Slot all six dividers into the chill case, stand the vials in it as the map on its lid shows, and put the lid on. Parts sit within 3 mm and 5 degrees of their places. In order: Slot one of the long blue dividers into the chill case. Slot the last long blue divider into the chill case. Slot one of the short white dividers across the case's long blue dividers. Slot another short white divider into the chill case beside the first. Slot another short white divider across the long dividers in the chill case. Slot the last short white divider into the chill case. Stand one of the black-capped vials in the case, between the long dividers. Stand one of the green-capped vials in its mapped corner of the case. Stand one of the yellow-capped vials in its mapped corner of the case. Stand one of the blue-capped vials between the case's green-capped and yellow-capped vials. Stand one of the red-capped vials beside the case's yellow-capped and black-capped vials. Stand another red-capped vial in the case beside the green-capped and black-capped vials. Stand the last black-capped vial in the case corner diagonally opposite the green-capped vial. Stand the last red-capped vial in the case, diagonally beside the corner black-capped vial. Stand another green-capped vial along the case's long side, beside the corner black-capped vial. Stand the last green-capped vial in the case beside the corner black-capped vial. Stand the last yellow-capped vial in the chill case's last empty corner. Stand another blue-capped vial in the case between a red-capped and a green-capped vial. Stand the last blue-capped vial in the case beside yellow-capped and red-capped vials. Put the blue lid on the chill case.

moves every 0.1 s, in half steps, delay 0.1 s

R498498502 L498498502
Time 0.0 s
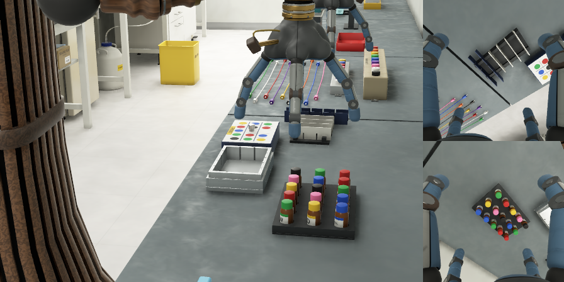C518 R539593577500600500514500599195t500390679i609500679m500609679r391500679e438530548 L582592748500600500486500401196t500610679i610500679m500390679r390500679e492530695

hold
L499500504
L499498506500500498500
L501498508502502498500
L503498510501502496500
L506496511501502496500e502508512
L508494513503502495500e500512514
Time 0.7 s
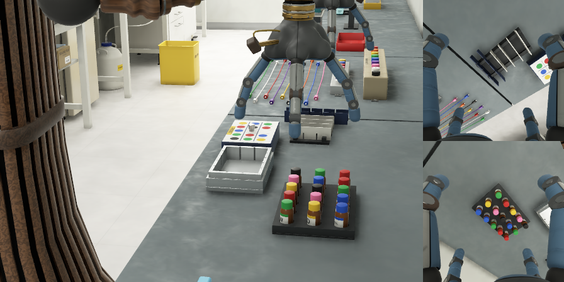C518 R539593577500600500514500599195t500390679i609500679m500609679r391500679e438530548 L583592749502600501485501401196t500610679i610500679m500390679r390500679e492530695

L510496513503504494500e500512514
L510494515505504493500e498512514
L510494517505504493500e498512514
L514494516505506491500e498514514
L514494516505506489500e496516517
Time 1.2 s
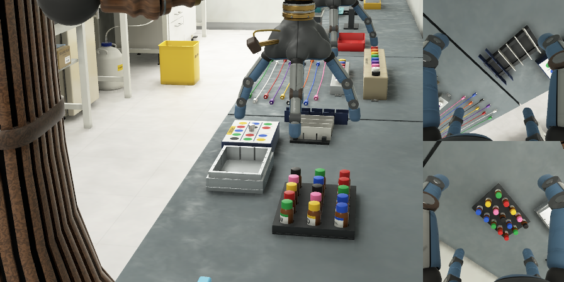C518 R539593577500600500514500599195t500390679i609500679m500609679r391500679e438530548 L586591753507600505482506402196t500610679i610500679m500390679r390500679e491534699

L514492516505506489500e495518519
L516490516507508489500e493518521
L516492516507508489500e491522523
L518492512507508489500e491522523
L518492512507510489500e489524524
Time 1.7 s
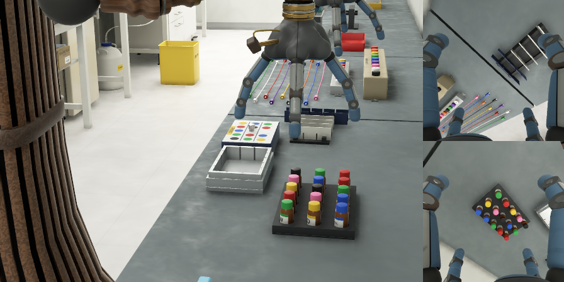C518 R539593577500600500514500599195t500390679i609500679m500609679r391500679e438530548 L592589757517598510476514404196t500610679i610500679m500390679r390500679e488540704

L517490508506512487500e487524524
L517492506506514487500e485524524
L516494500508514487500e483526526
L516494496508516487500e481526527
L513496492506516487500e482526529
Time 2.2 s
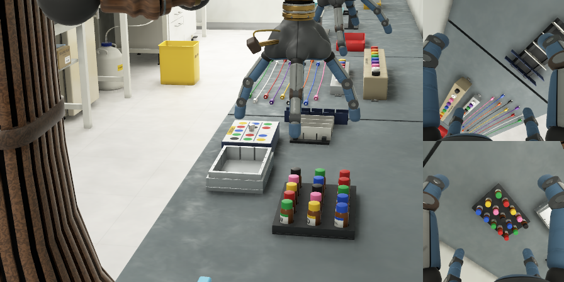C518 R539593577500600500514500599195t500390679i609500679m500609679r391500679e438530548 L598587758529595515467524409196t500610679i610500679m500390679r390500679e483547711

L513498488506518487500e480528531
L510502483506520487500e476528532
L507504475505520489500e474526532
L504506469505522489500e474526532
L501510464505524489500e470528532
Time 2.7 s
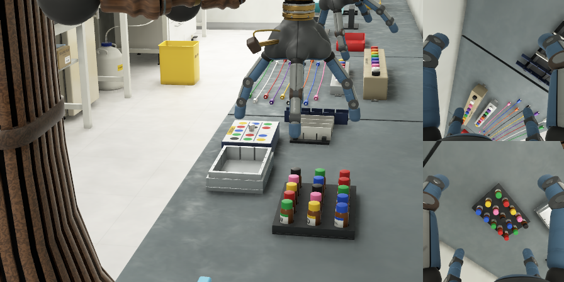C518 R539593577500600500514500599195t500390679i609500679m500609679r391500679e438530548 L602587752542590514455534418196t500610679i610500679m500390679r390500679e476556719

L496512458503526490500e468528535
L492514455503528490500e467526539
L490514455503530490500e467524539
L488512459503530492500e473520538
L489506467505530491500e479516537
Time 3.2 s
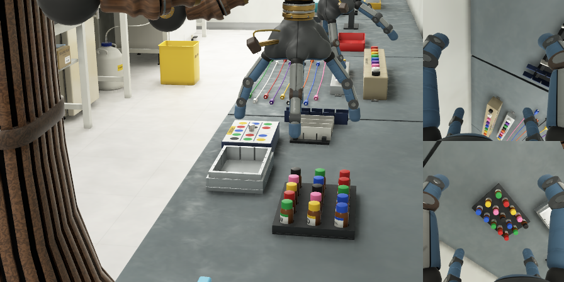C518 R539593577500600500514500599195t500390679i609500679m500609679r391500679e438530548 L602590740553585506439543433196t500610679i610500679m500390679r390500679e466564729

L493498479507528491500e485512534
L497492490507526491500e492508529
L500488500507524493500e498504527
L503482506507522493500e502502526
L504482512509520493500e501502524
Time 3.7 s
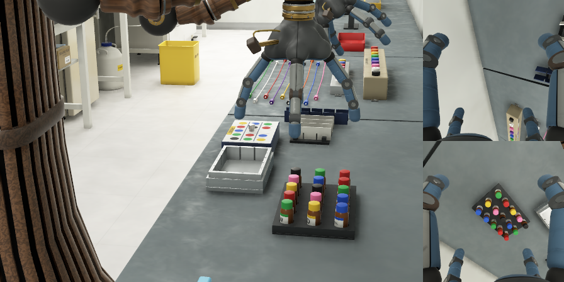C518 R539593577500600500514500599195t500390679i609500679m500609679r391500679e438530548 L601590733559581498428552455196t500610679i610500679m500390679r390500679e461567739

L502484516509520493500e501502524
L502482514509520493500e501502524
L502480514509520493500e501500522
L500482514511520492500e501500522
L498486512511520492500e499502522
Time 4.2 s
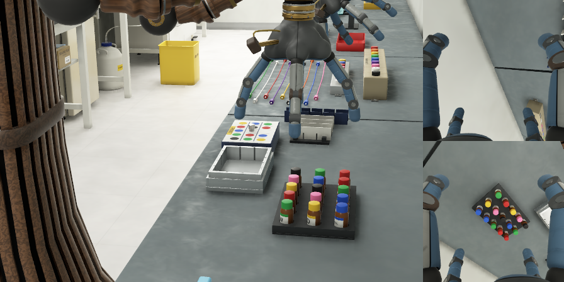C518 R539593577500600500514500599195t500390679i609500679m500609679r391500679e438530548 L602585736564577493424560475196t500610679i610500679m500390679r390500679e460568745

L497488510511520492500e497502523
L495488509511520492500e497502523
L493488509509520493500e497502523
L493490509509520493500e495502523
L493490505511520492500e495500521
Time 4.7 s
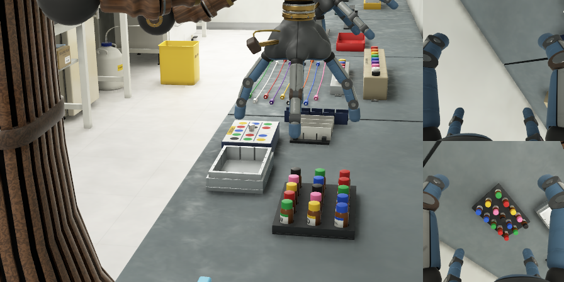C518 R539593577500600500514500599195t500390679i609500679m500609679r391500679e438530548 L602581738567573489426567497196t500610679i610500679m500390679r390500679e458569752

L490492503511520492500e495500519
L488492504511520492500e493502519
L488494504509520493500e493502519
L486494502509520493500e492502517
L486494498509520495500e492500517
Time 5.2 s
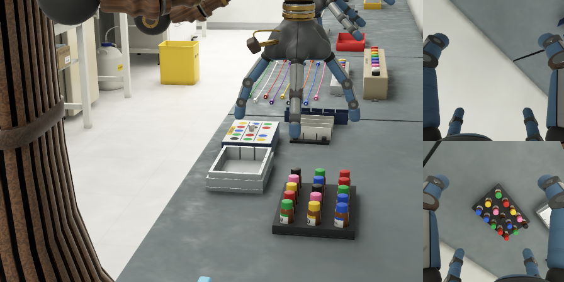C518 R539593577500600500514500599195t500390679i609500679m500609679r391500679e438530548 L600579738570570483433572519196t500610679i610500679m500390679r390500679e454570757

L487494496509518495500e495500519
L489492491505516493500e496500519
L492492483501516496500e501498520
L494490475496514499500e512494527
L499490466488508504500e523488535
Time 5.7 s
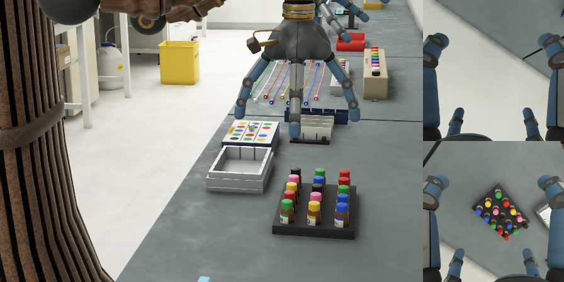C518 R539593577500600500514500599195t500390679i609500679m500609679r391500679e438530548 L597577735570567476442573535196t500610679i610500679m500390679r390500679e452571762

L504494457479502511500e536482543
L506498455474496518500e547476550
L505504461475490524500e551472552
L502508469477486525500e551470550
L499512478477484527500e547468548
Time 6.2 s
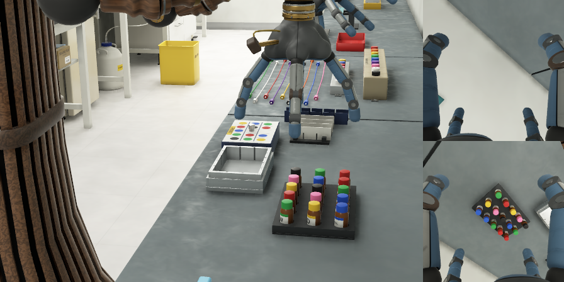C518 R539593577500600500514500599195t500390679i609500679m500609679r391500679e438530548 L598577723562570464432571521196t500610679i610500679m500390679r390500679e460566773

L498514486479484527500e544466544
L495516493483482526500e544466542
L494518497488480528500e542466543
L494520503488480528500e542464541
L493522509490478528500e538462539
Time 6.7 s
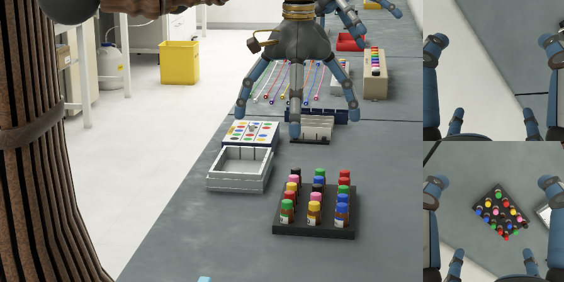C518 R539593577500600500514500599195t500390679i609500679m500609679r391500679e438530548 L597582718550578462415552496196t500610679i610500679m500390679r390500679e470558785

L490524515492478527500e535464538
L489524520493478525500e533464536
L487524524495476525500e531462534
L488526528497474525500e531460532
L486526532499474524500e529462532
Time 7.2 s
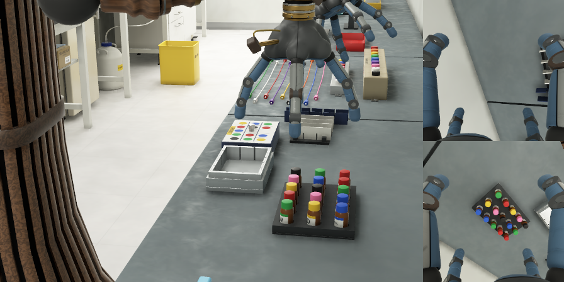C518 R539593577500600500514500599195t500390679i609500679m500609679r391500679e438530548 L595590722537586466408528472196t500610679i610500679m500390679r390500679e478549795

L487524536499474524500e528464530
L487522540501472522500e526464529
L488522542503472520500e524462527
L486522542503474520500e522464525
L484520545503474520500e519464524
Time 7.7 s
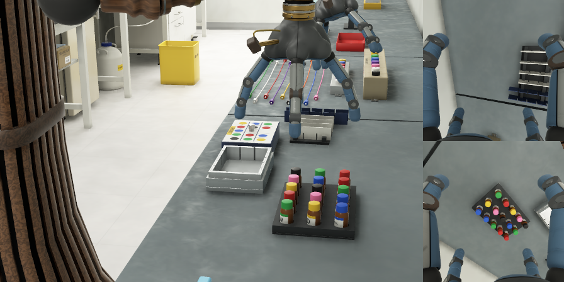C518 R539593577500600500514500599195t500390679i609500679m500609679r391500679e438530548 L591597733526593474416509447196t500610679i610500679m500390679r390500679e483540804

L484518547504472518500e519466522
L486516548504472516500e517466520
L486516546504474516500e517468518
L486512546506476513500e516470516
L486512546506476511500e516472516
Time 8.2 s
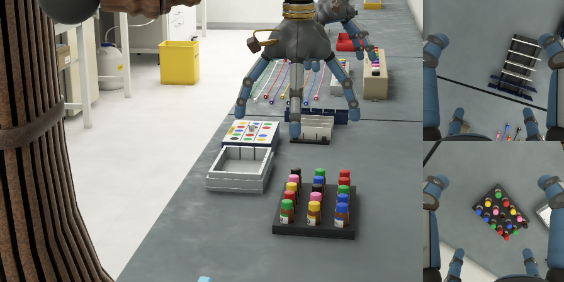C518 R539593577500600500514500599195t500390679i609500679m500609679r391500679e438530548 L588603746516597483433498426196t500610679i610500679m500390679r390500679e486531811

L488510546506476511500e514472514
L488508544506478511500e515474510
L488508542505480509500e514476510
L487506540505480509500e511478509
L487504538505480507500e511480507
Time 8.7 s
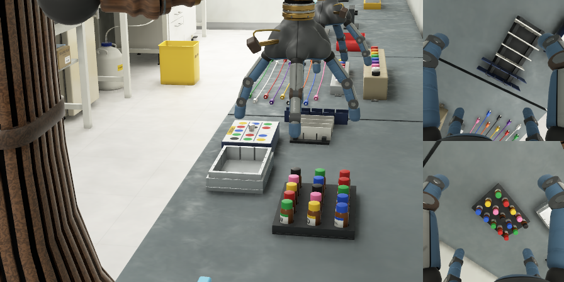C518 R539593577500600500514500599195t500390679i609500679m500609679r391500679e438530548 L584607758508599491451496413196t500610679i610500679m500390679r390500679e488524817

L489502536505482507500e511480507
L490504532505486505500e513482504
L492502527505486505500e510484503
L491500525505488505500e510486501
L491500521505490503500e510488501
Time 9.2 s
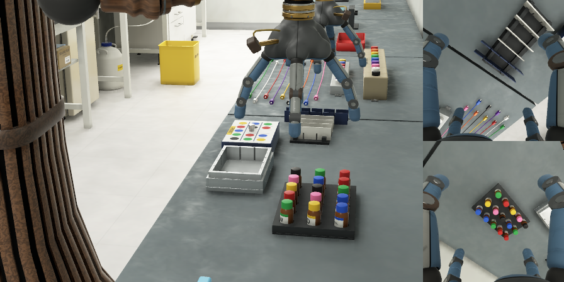C518 R539593577500600500514500599195t500390679i609500679m500609679r391500679e438530548 L582608768503600497467498406196t500610679i610500679m500390679r390500679e489519820

L493500519504490501500e508488501
L494500515502492502500e508492497
R496498501 L495500511500494502500e507496495
L495500509e509498495
L497498505502500502500
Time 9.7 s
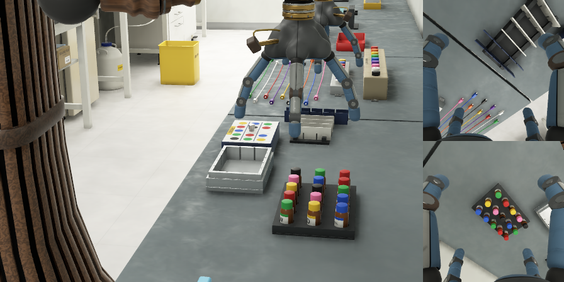C518 R538593577500600500514500599195t500390679i609500679m500609679r391500679e438530548 L580609773500600499475499403196t500610679i610500679m500390679r390500679e489517822

hold
L498498500500500500500
hold
hold
hold
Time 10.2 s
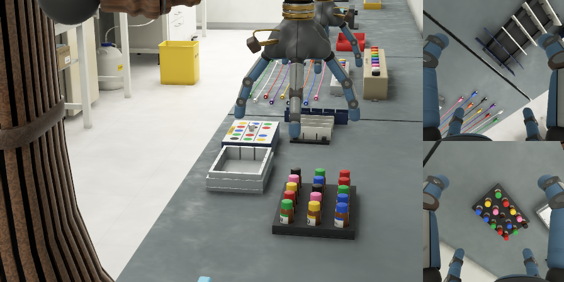C518 R538593577500600500514500599195t500390679i609500679m500609679r391500679e438530548 L580609774500600500475500403196t500610679i610500679m500390679r390500679e489517822

hold
L496496499
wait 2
L496498501
Li503500499r497500499
Li513500495r487500495
Li523500489r477500489
Li529500483r471500483
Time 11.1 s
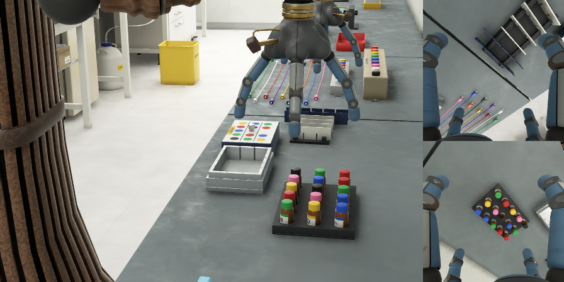C518 R538593577500600500514500599195t500390679i609500679m500609679r391500679e438530548 L580608774500600500475500403196t500610679i614500678m500390679r386500678e489517822

Li523500484r477500484
hold
Li507500494r493500494
hold
Lt500499500m500503500
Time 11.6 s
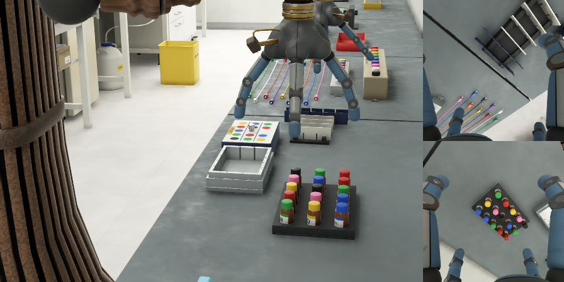C518 R538593577500600500514500599195t500390679i609500679m500609679r391500679e438530548 L580608774500600500475500403196t500610679i644500659m500390679r356500659e489517822

Lt500497501m500507502
Lt500478506m500514504
Lt500478507m500514504
Lt500478505m500514503
Lt500478504m500514503
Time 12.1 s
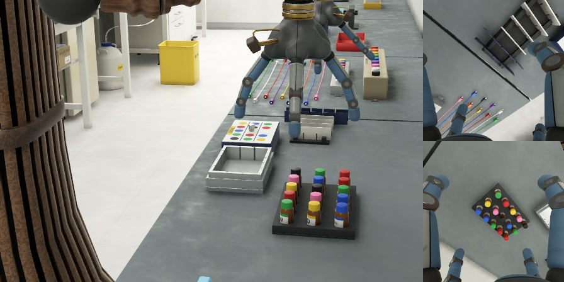C518 R538593577500600500514500599195t500390679i609500679m500609679r391500679e438530548 L580608774500600500475500403166t500589685i646500657m500404683r354500657e489517822

Lt500478502m500514502
Lt500478501m500514502
Lt500478499m500514501
Lt500478498m500514501
Lt500477496m500514500
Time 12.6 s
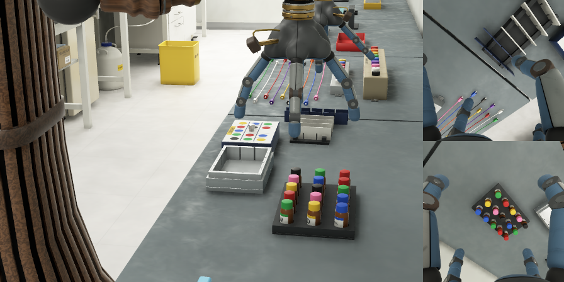C518 R538593577500600500514500599195t500390679i609500679m500609679r391500679e438530548 L580608774500600500475500403111t500555687i646500657m500425685r354500657e489517822

Lt500478495m500514500
Lt500480494m500514499
Lt500485495m500517497
R485496494t500506500i494500500m500494500r506500500 L496510499t500487497m500528494
R464492487t500512500i489500500m500489500r511500500 L491530493m500528494
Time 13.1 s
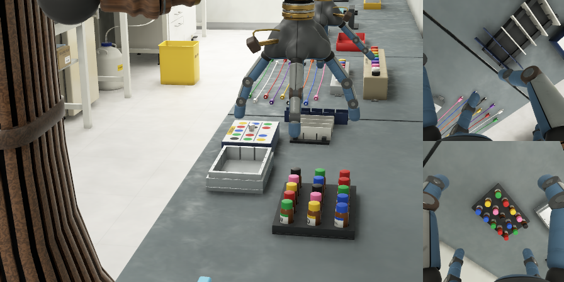C518 R538592577500600500514500599195t500391679i609500679m500609679r391500679e438530548 L580609774500600500475500403057t500524680i646500657m500448684r354500657e489517822

R438492476t500511500i489500500m500489500r511500500 L486548490500498498500t500494499m500523496
R417496467t500509500i489500500m500489500r511500500 L486558490m500517498e499526480
R408500464t500506500i489500500m500489500r511500500 L489558493t500498500m500514499e505522477
R408504464t500505500i489500500m500489500r511500500 L491556495t500497499m500504498e506522473
R415516467t500505500i489500500m500489500r511500500 L496550499t500490495i497500503m500513492r503500503
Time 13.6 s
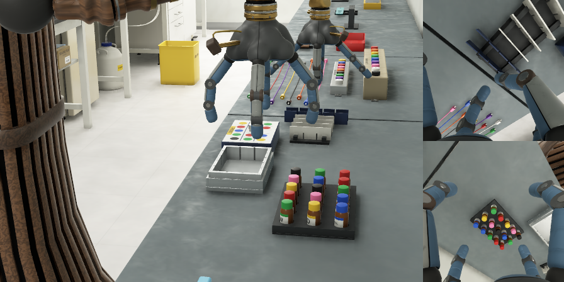C518 R519592569501600500514500599165t500406679i591500679m500591679r409500679e419533545 L578624772500600500476500403017t500516679i646500657m500479679r354500657e488523818

R423534470t500507500i489500500m500489500r511500500 L498542500t500500501i499500500m500504500r501500500
R434546475t500508500i489500500m500489500r511500500 L500526502t500497498i499500501m500507497r501500501
R440550478t500508500i489500500m500489500r511500500 L500508500t500492495i496500504m500513493r504500503
R453548482t500508500i489500500m500489500r511500500 L498500500t500503501i502500499m500498502r499500499
R468544488t500509500i489500500m500489500r511500500 Lt500502501i500500499m500497502r500500499
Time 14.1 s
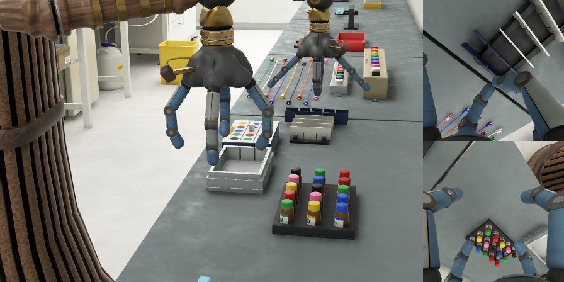C518 R500603562500600500514500599138t500417679i575500679m500575679r425500679e397537547 L578631771500600500476500403000t500508674i643500660m500491673r357500660e488527814

R483530496t500509500i488500500m500488500r512500500 Li496500503r507500506
R494512499t500509500i488500500m500488500r512500500 Lt500495497i494500505m500507496r508500506
Rt500509500i488500500m500488500r512500500 Lt500493496i494500504m500511494r508500506
Rt500511500i487500500m500487500r513500500 Li496500503m500509495r508500506
Rt500512500i487500500m500487500r513500500 Lt500498499i496500503m500504498r508500505
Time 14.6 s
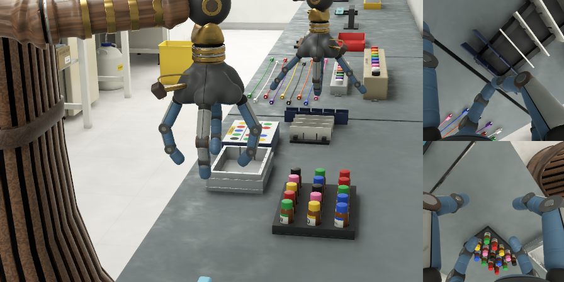C518 R497608560500600500514500599106t500431679i557500679m500557679r443500679e393538549 L578632771500600500476500403000t500508674i633500668m500492673r365500666e488527814

Rt500512500i487500500m500487500r513500500 Lt500504502i496500503m500495503r508500505
Rt500513500i487500500m500487500r513500500 Lt500505503i501500499m500494504r508500505
R496496503t500513499i487500499m500487499r513500499 Li504500497r504500502
Rt500513499i487500499m500487499r513500499 Lt500499500i506500496m500501499r501500501
R496498501t500513500i487500500m500487500r513500500 Lt500504502i514500489m500497502r484500489
